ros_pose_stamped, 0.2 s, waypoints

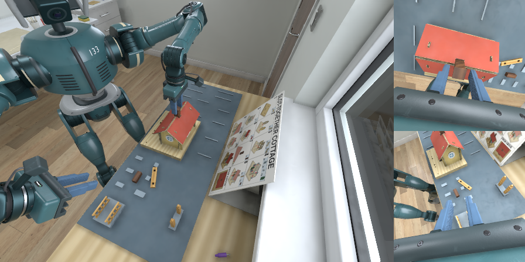R 537 -149 250, -18 69 -70, 97 26 1, 26. L 404 222 198, 1 -1 -100, 47 -88 2, 39. Base. Camera 844 -77 679, -47 45 -76, 65 76 5
right_pose: {position: {x: 0.5374, y: -0.1490, z: 0.2496}, orientation: {x: -0.561, y: -0.733, z: -0.238, w: 0.302}}
right_gripper: {position: 0.0255}
left_pose: {position: {x: 0.4043, y: 0.2221, z: 0.1981}, orientation: {x: 0.971, y: 0.241, z: 0.006, w: 0.006}}
left_gripper: {position: 0.0388}
base: {forward: 0.0000, left: 0.0000, turn_left: 0.000}

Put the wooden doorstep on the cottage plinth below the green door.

left_pose: {position: {x: 0.4043, y: 0.2221, z: 0.1982}, orientation: {x: 0.970, y: 0.241, z: 0.006, w: 0.007}}
left_gripper: {position: 0.0417}
base: {forward: 0.0000, left: 0.0000, turn_left: 0.001}
